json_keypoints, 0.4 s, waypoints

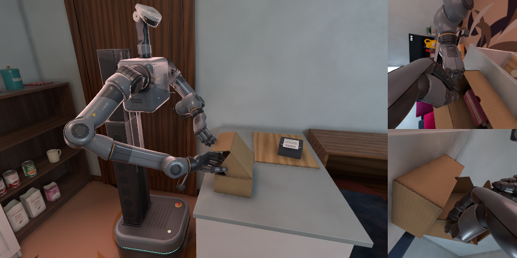R 469 -283 124, 99 -5 -13, 5 100 0, 0, tips 17 34 123, 24 48 123, 6 49 124, -13 53 119. L 395 -171 183, 62 -2 -78, 5 100 1, 0, tips 17 -43 123, 24 -55 124, 6 -51 125, -13 -49 120. Base. Camera 476 -1034 597, -16 91 -37, 99 17 -1
{"right": {"points": [349.8, -276.2, 139.2, 468.1, -292.5, 123.9, 469.2, -272.6, 123.9], "thumb": [16.9, 34.5, 122.7], "index": [23.6, 47.7, 122.6], "middle": [5.6, 48.5, 123.9], "ring": [-13.2, 53.4, 119.1]}, "left": {"points": [320.5, -168.7, 276.6, 395.7, -161.2, 182.8, 394.6, -181.1, 182.5], "thumb": [16.5, -43.0, 123.2], "index": [24.2, -54.8, 124.5], "middle": [5.6, -51.2, 124.9], "ring": [-12.7, -48.8, 119.7]}, "base": [0.0, 0.0, 0.000]}

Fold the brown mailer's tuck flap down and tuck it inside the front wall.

{"right": {"points": [349.4, -276.5, 138.9, 467.8, -292.7, 123.8, 468.8, -272.7, 123.9], "thumb": [18.9, 56.9, 113.7], "index": [22.6, 31.2, 113.0], "middle": [5.6, 37.5, 116.9], "ring": [-13.3, 53.2, 119.0]}, "left": {"points": [324.1, -169.3, 284.9, 395.8, -161.3, 188.5, 394.8, -181.3, 188.2], "thumb": [16.7, -46.3, 121.7], "index": [24.1, -53.2, 123.9], "middle": [5.6, -49.6, 124.0], "ring": [-13.4, -52.1, 121.2]}, "base": [-0.1, 0.0, 0.000]}
